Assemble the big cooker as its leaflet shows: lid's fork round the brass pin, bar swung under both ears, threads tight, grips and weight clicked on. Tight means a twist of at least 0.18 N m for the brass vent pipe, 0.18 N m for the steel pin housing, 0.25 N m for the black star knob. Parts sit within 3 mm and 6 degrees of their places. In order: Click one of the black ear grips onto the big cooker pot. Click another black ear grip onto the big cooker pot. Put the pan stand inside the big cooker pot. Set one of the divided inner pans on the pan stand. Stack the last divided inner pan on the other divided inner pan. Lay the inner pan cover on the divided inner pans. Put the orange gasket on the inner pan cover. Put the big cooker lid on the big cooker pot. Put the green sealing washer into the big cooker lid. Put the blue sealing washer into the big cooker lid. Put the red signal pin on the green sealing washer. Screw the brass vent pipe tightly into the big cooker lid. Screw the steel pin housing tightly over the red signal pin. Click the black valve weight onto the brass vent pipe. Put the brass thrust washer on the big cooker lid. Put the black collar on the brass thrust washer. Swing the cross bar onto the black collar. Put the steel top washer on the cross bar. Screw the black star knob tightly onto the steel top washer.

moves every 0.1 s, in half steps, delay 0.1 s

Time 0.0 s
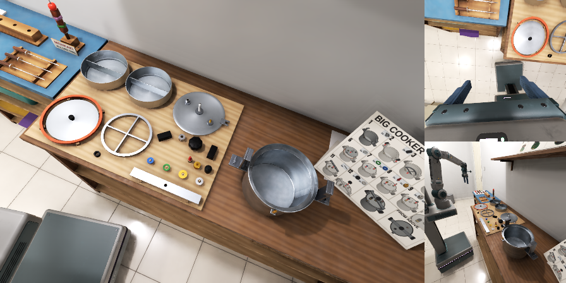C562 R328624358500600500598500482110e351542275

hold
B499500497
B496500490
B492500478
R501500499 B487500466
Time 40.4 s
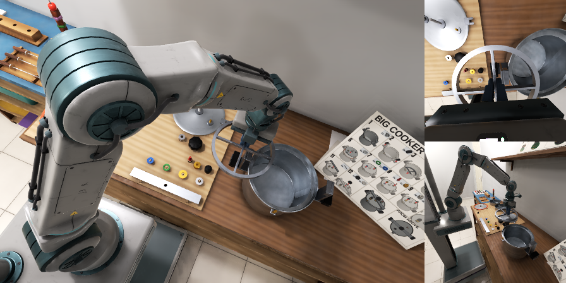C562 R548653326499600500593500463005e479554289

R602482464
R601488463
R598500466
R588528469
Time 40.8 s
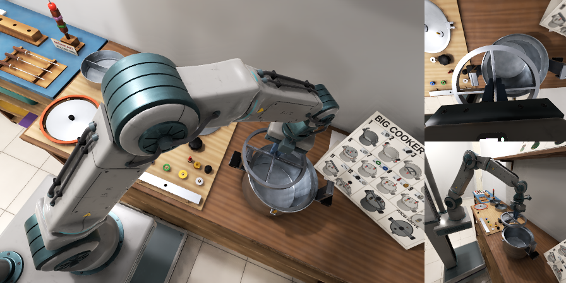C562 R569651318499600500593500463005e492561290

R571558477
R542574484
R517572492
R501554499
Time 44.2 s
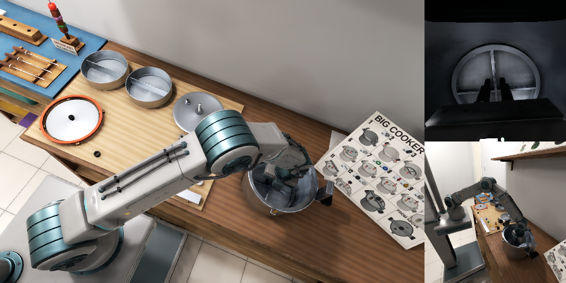C562 R580710315500600500593500463018e517593296

hold
hold
R499476501
R499448501
R500422500
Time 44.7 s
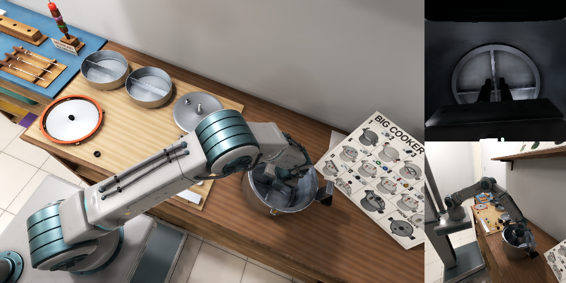C562 R580707315500600500593500463018e515589296

R499414499
R500410500
R500408500
R500406500
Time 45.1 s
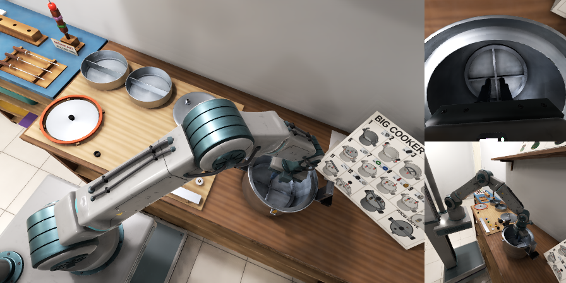C562 R580689315500600500593500463018e509579293

R500408500
R499408501
R493408504
R479414513500502500500
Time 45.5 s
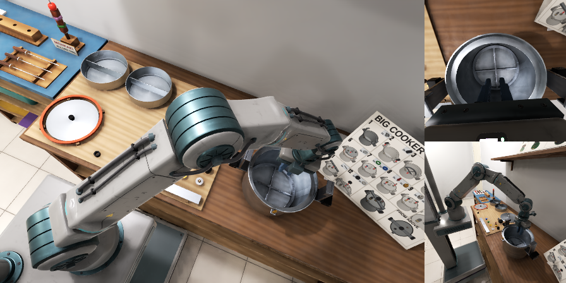C562 R580669315500600500593500463018e503571291

R462424526500506500504
R438450542499516501500
R421476555499524501500
R410500562500526500500
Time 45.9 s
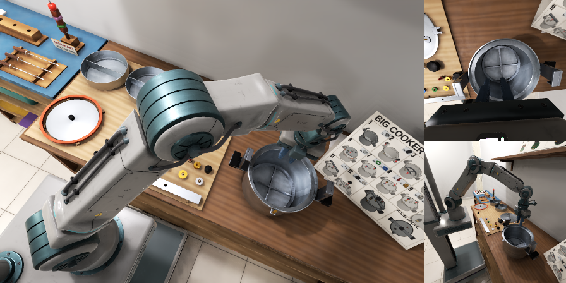C562 R570656322500600499590500456022e492563293

R409510563500524500500
R410514562500524500500
R412516563500524500500
R409516563501524501500
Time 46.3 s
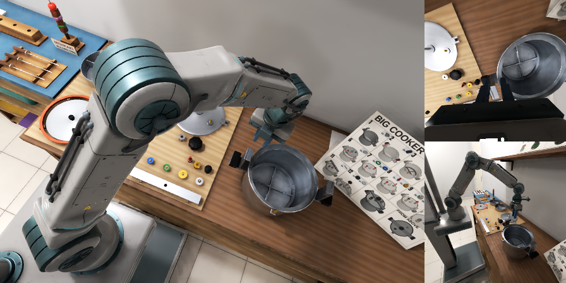C562 R551658335501600499580499441022e481558297

R409516563501522501505
R410516562499522501500
R410516562499524501500
R409516563500524500500
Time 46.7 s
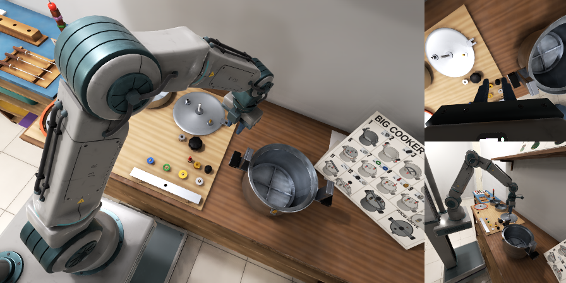C562 R532661348500600499569500428027e472556302

R409516563500522500500
R410514562500522500500
R410516562500524500500
R410516562500524500500
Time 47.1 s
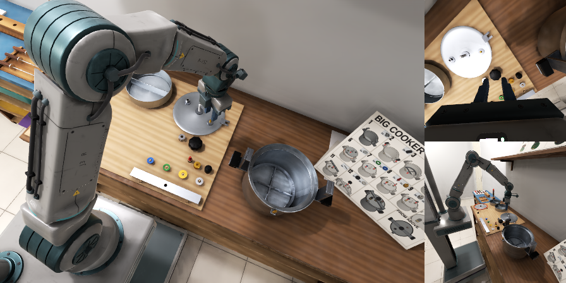C562 R513665361500600499556499417027e464556308

R409516563501524501500
R410516565501524501500
R412514563500522500500
R410516562500522500500
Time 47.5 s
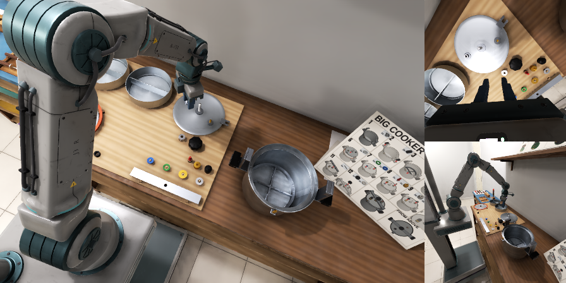C562 R494668375500600500540500409027e455558315

R410516562500524500500e450518537
R410514562501524499500
R409516563501522499500
R409516563500522500500
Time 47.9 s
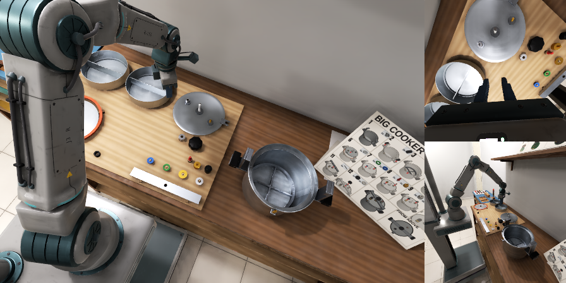C562 R474671388500600500524500403027e445562322

R412516563500524500500
R412516563500524500500
R410516562501522501500
R410516562501522501500
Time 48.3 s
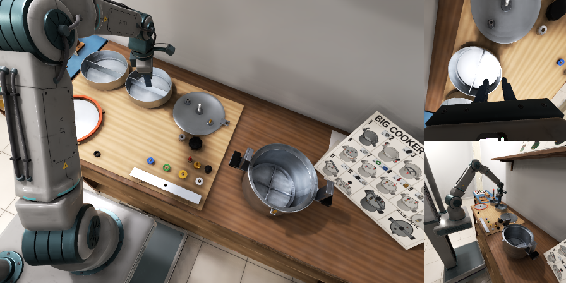C562 R455675401500600499507499400027e435570330

R409516563501524499500
R409516563501524499500
R409516563500522500500
R412514563500522500500
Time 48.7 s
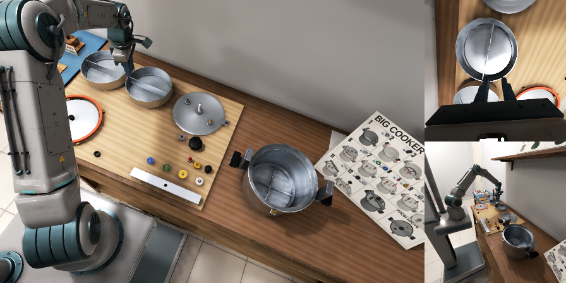C562 R436678414500600500490500400027e425580337

R412516563501524501500
R412518563503524500500
R413522562500524500500
R422530554500520500500
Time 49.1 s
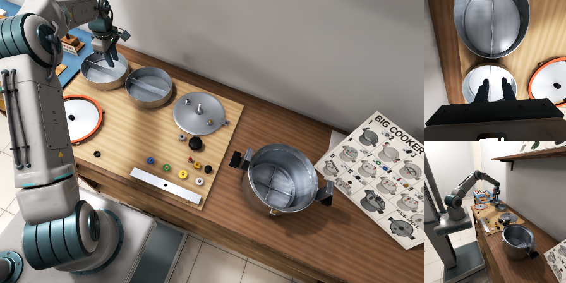C562 R417681427500600500473500404027e417596345

R440536544501516501500
R465534526503510500500
R485530513
R496518504
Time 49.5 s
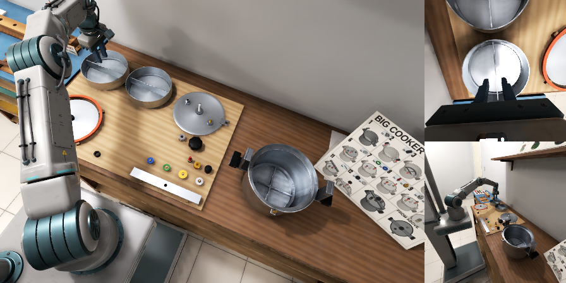C562 R406689435500600500464500407027e414610350

hold
hold
hold
hold
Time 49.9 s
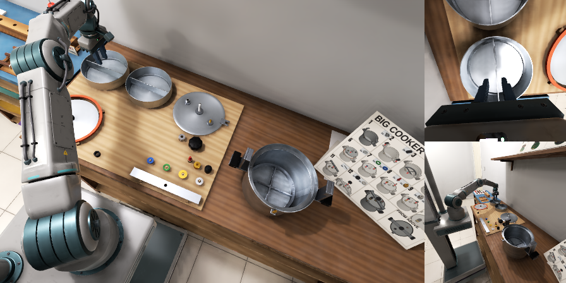C562 R406690435500600500464500407027e414610350

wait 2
R502518496
R503536495
R502552493
R502554496
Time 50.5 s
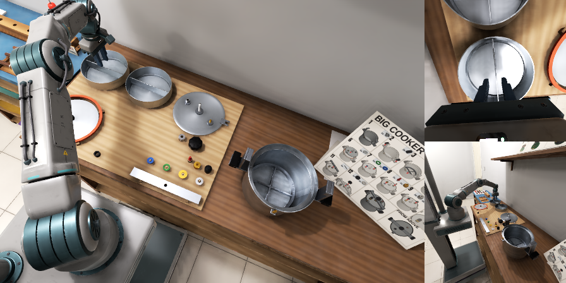C562 R406695434500600500464500407027e414612350

R501544499
R500530500
R500514500
hold
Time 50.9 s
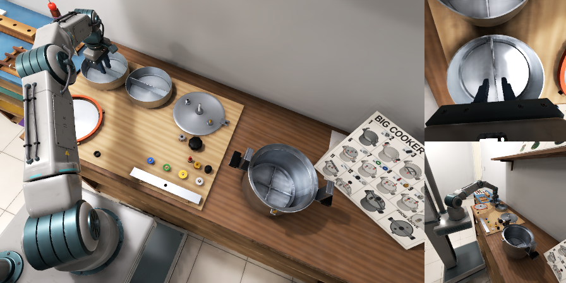C562 R406703434500600500464500407027e414616351

hold
R500500500500498500473
hold
hold
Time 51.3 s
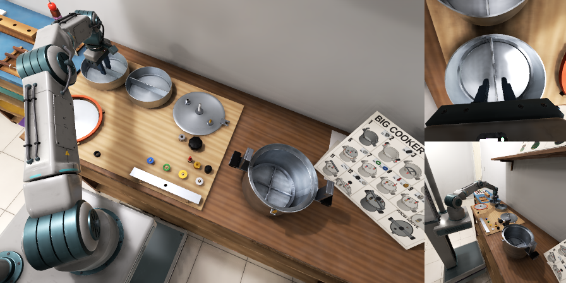C562 R406704434500600500464500407003e414616351

hold
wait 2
R500476500
R501450499
R504422499
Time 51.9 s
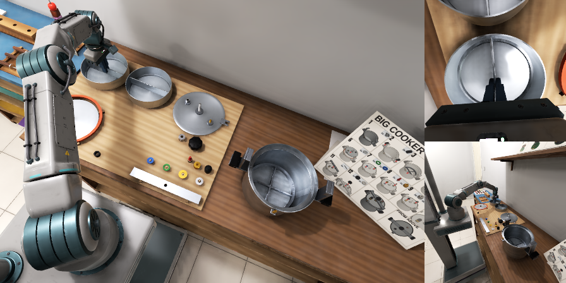C562 R406701434500600500464500407003e414613350

R512412492
R534422475
R559438455
R580456442
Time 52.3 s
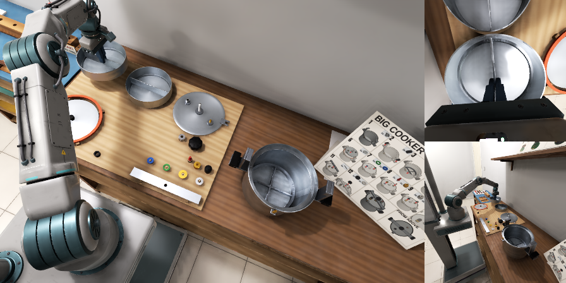C562 R411686430500600500465500406003e415597345

R587466438
R590472435
R590472435
R589472434
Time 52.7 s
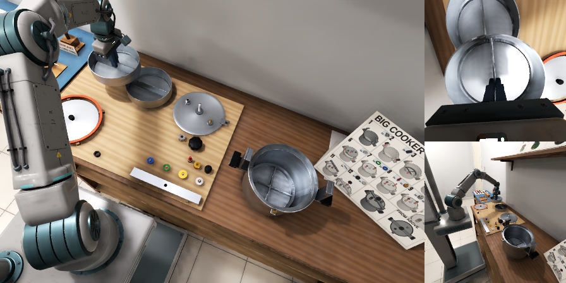C562 R429679418500600500465501406003e422580337

R588474437
R587474435
R587474435499502501500
R588472437
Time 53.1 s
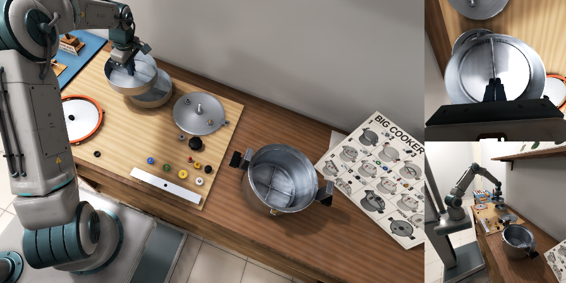C562 R448674404500600500465500406003e431569329

R588474437
R588474437
R587474435
R589474434
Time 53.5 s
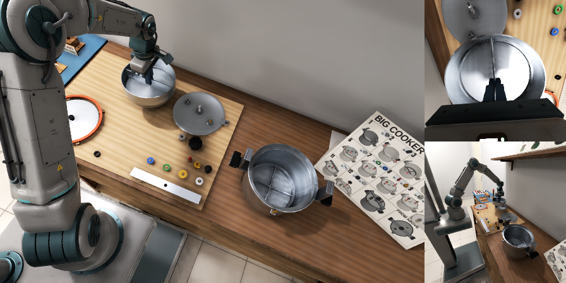C562 R466669391500600500464500407003e439562321

R588474437
R588474437
R588474437
R588474437
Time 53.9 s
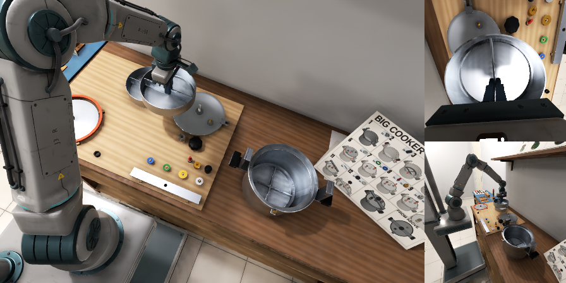C562 R485664378500600500464500407003e447557314

R587474435
R588474437
R588474437
R588474437
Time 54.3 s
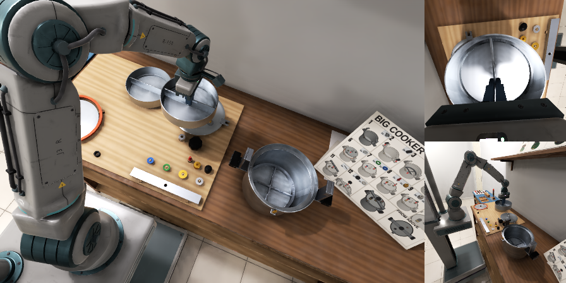C562 R504659364500600500464500407003e454554308

R587474435
R587474435
R588474437
R588474437
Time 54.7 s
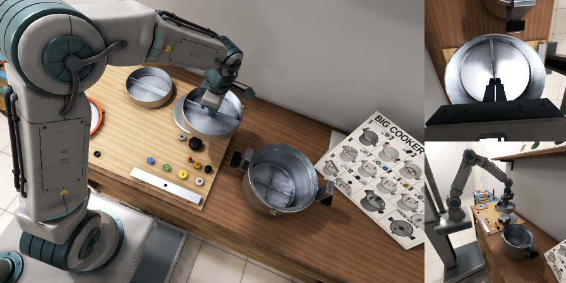C562 R523654351500600500464500407003e461553304

R588474437
R588474437
R588474437
R587474438
